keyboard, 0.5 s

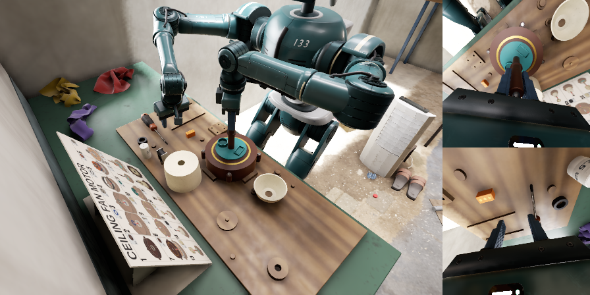R -192 577 714, -20 93 31, -84 0 -55, 48. L 26 474 576, -1 100 1, -13 0 -99, 22. Base. Camera 1485, -1 71 71, 100 1 0

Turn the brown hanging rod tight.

L> z15
